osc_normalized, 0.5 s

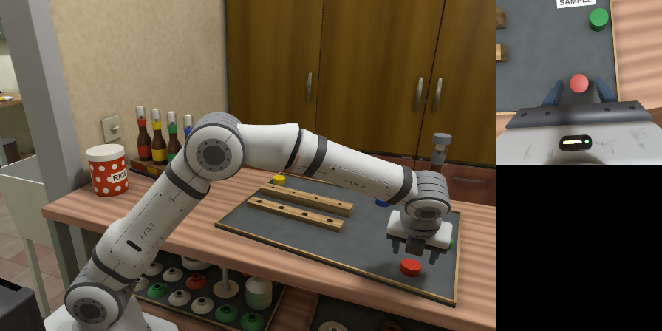R 391 -585 1190, 50 -6 -87, -13 -99 0, 62. Base. Camera -334 -500 1662, 85 37 -38, 39 -92 -1

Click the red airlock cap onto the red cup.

[-0.002, 0.013, -0.200, 0.000, 0.000, 0.000, -0.14, 0.000, 0.000, 0.000]
